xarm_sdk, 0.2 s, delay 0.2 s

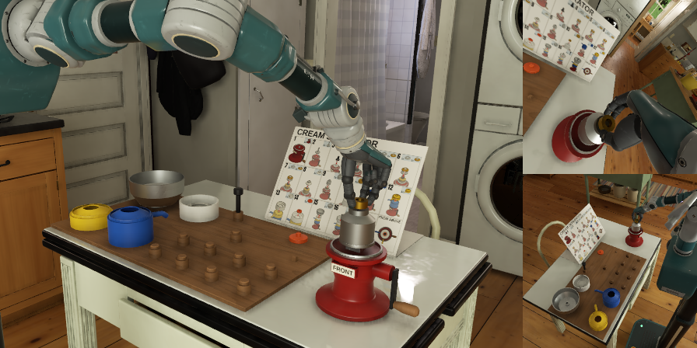R 412 -579 1002, 0 0 -100, 96 -28 0, 26, tips 16 28 124, 24 69 125, 6 69 125, -10 40 59, -21 40 54. Camera -517 -962 1329, 80 53 -27, 56 -83 2
arm.set_servo_cartesian([412.0, -578.5, 1001.5, 179.9, 0.0, 73.9])
arm.set_gripper_position(232)
arm.move_thumb(15.6, 27.6, 124.1)
arm.move_index(24.4, 68.7, 125.3)
arm.move_middle(6.4, 69.0, 125.4)
arm.move_ring(-9.9, 40.2, 59.1)
arm.move_little(-21.4, 40.1, 53.6)

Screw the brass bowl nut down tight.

arm.set_servo_cartesian([410.6, -579.5, 1000.8, 180.2, 0.3, 46.8])
arm.set_gripper_position(100)
arm.move_thumb(16.1, 44.6, 119.0)
arm.move_index(22.8, 59.3, 123.1)
arm.move_middle(6.0, 58.8, 122.2)
arm.move_ring(-9.9, 41.1, 57.1)
arm.move_little(-21.6, 41.8, 50.6)
